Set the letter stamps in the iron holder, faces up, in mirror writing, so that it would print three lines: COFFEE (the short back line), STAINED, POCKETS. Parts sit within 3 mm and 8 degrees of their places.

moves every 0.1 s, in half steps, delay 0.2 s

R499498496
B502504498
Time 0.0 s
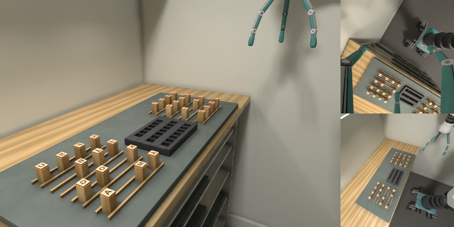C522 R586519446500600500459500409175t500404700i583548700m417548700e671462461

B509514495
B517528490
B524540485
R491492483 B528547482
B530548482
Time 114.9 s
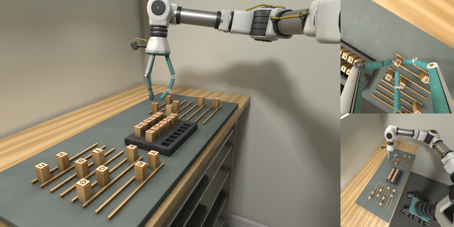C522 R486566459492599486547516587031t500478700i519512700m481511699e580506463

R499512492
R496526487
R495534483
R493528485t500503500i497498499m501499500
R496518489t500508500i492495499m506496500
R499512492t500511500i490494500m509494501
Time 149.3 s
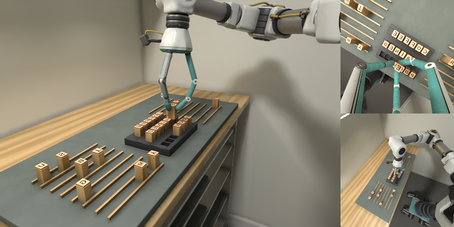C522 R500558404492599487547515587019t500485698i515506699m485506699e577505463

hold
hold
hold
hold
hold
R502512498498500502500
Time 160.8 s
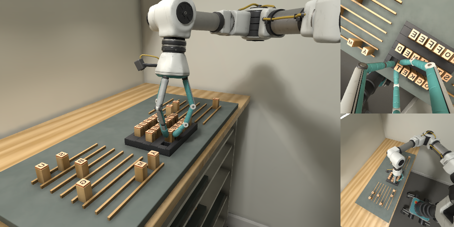C522 R498571395493599485547517587017t500487698i515506699m485505699e572506462

R501498496
hold
Rt500498500i496500499m505501499
Rt500494501i501503500m500503500
Rt500492501i504505501m497505500
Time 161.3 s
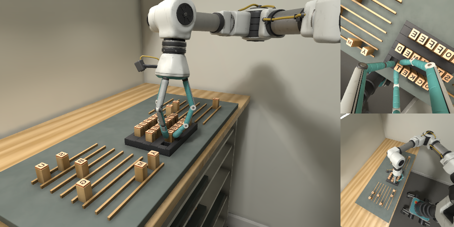C522 R498571395493599485547517587019t500485698i515506699m484506699e572506462

Rt500494501i504505501m496505500
Rm497504501
R500496498m498501500
R500480498t500499500
R497460496
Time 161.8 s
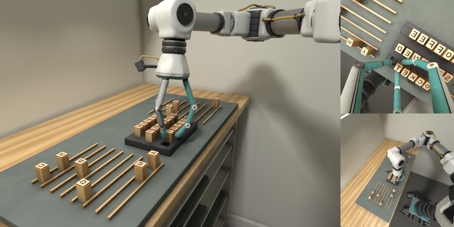C522 R498571395493599485547517587031t500478699i519511699m480511699e571506462

R469448485
R436450469e431478479
R401466454m501500500e399482467
R381482448e387488457
R375494445
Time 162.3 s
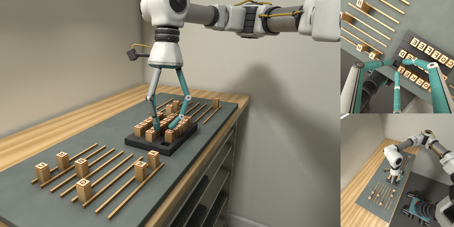C522 R489563392493599485547517587032t500477699i519511700m480511699e561502459

R373496445
R375498445502500502500
R373498445
R372498443503502504500
R375500445
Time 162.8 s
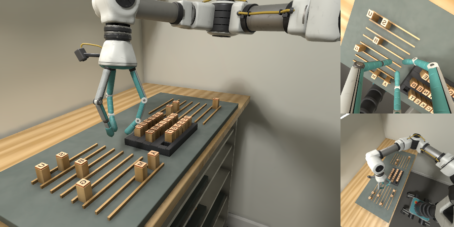C522 R462563381494599485547516587032t500477699i519511700m481511699e536501445

R388506450
R405514458
R438516472
R469512485
hold
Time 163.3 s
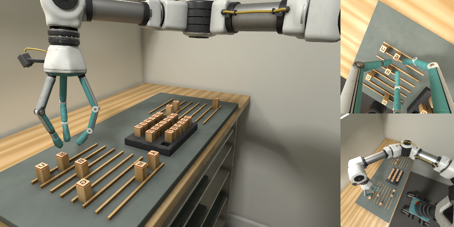C522 R440565371494599486547516587032t500477699i519511700m481511699e519501429

hold
hold
R499514492
R496528487
R493536485502500500500
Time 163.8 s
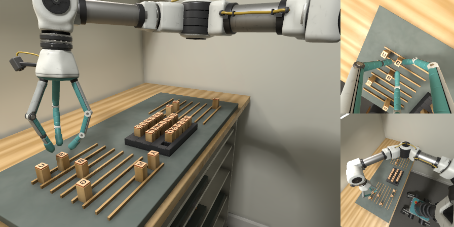C522 R438566371493599486547516587032t500477699i519511700m481511699e519502428

R496530487t500502500i498498500m501499500
R498520490t500508500i493496500m506496500
R499512494t500512500i490494500m509494500
Rt500501500i498499500m501500500
R499502496t500500499i494498497m505499498
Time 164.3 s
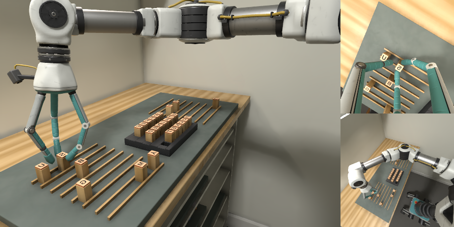C522 R437572369493599487547515587018t500487699i515507700m484507700e518504426

Rt500500498m506499497
Rt500505499i491496498m509496498
Ri492497498
R502494498
R502476498
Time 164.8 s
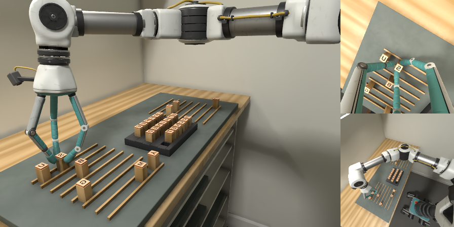C522 R437573369493599487547515587016t500489698i514505699m485506699e517505426

R504452497
R517428503
R538418510
R573432524
R606456536
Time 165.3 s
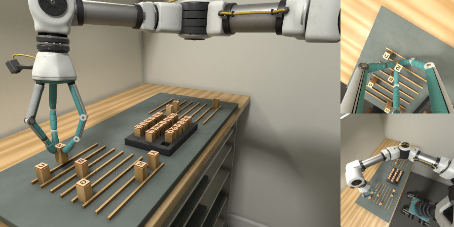C522 R440561370492599487547515587015t500489698i514505699m485506699e519500428

R628480545
R634490548
R636496545
R636498545e609502577
R638500545
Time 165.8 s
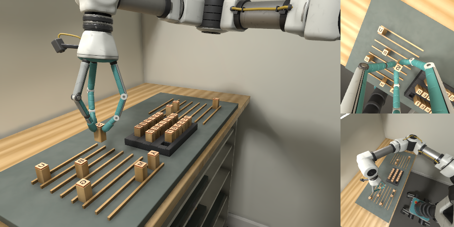C522 R467557380491599487547516587015t500489698i514505699m485506699e537499445

R636500545
R623502540
R603504533
R569506521
R538504510
